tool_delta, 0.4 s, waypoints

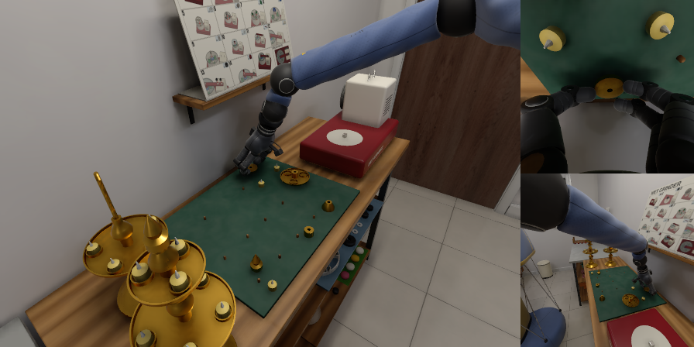R -62 563 861, -34 91 24, -66 -5 -75, 34, tips 0 -29 159, 15 33 161, -15 22 158. Base. Camera 1373, -3 57 82, 100 5 0

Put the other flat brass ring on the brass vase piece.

R489504472500500500486t500507497i500489496m500500500 B500500500
